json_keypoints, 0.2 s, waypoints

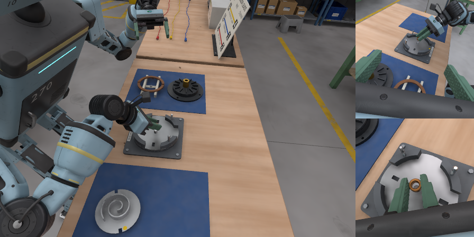R 479 13 62, 47 55 -69, 76 -65 0, 20. L 355 327 232, 43 -83 -36, -90 -44 -4, 110. Camera 666 -481 606, -16 70 -70, 96 27 6
{"right": {"points": [422.7, -52.2, 145.3, 463.7, 26.6, 62.2, 494.3, 0.3, 62.1]}, "left": {"points": [303.4, 426.5, 276.1, 296.3, 298.2, 230.0, 412.7, 355.9, 234.9]}}

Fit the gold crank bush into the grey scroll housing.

{"right": {"points": [422.6, -52.0, 125.4, 471.5, 20.0, 42.2, 486.6, 6.9, 42.1]}, "left": {"points": [303.4, 426.4, 276.0, 296.4, 298.1, 230.0, 412.7, 355.9, 234.8]}}
